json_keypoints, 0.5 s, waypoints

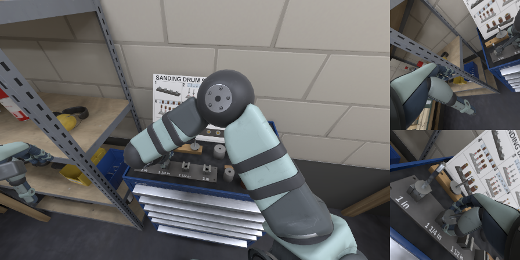R 500 -62 48, -1 -1 -100, 86 -52 0, 33, tips 12 14 104, 20 60 106, 5 59 106, -8 36 47. L 398 199 272, 1 -1 -100, -100 0 -1, 81, tips 13 10 103, 18 -89 104, 3 -89 105, -11 -90 102. Base. Camera 130 -31 548, 67 -29 -68, -39 -92 0
{"right": {"points": [501.2, -60.1, 167.8, 477.4, -47.9, 47.8, 522.6, -75.1, 47.7], "thumb": [12.3, 13.8, 104.4], "index": [20.1, 59.5, 106.0], "middle": [5.0, 58.8, 105.6], "ring": [-8.2, 35.9, 47.1]}, "left": {"points": [397.1, 200.3, 392.4, 348.0, 199.5, 271.9, 448.6, 199.2, 272.9], "thumb": [12.6, 10.3, 103.3], "index": [17.7, -89.0, 104.3], "middle": [3.4, -89.5, 105.3], "ring": [-10.6, -90.1, 102.1]}, "base": [0.0, 0.0, 0.000]}

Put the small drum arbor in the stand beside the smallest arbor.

{"right": {"points": [500.6, -61.0, 176.1, 467.9, -41.8, 56.2, 530.6, -83.2, 56.0], "thumb": [12.6, 3.3, 104.4], "index": [20.1, 72.9, 105.7], "middle": [4.8, 73.1, 105.7], "ring": [-8.3, 33.7, 52.1]}, "left": {"points": [398.3, 199.0, 392.6, 347.8, 199.0, 272.6, 448.4, 199.0, 272.5]}, "base": [0.1, 0.3, 0.000]}
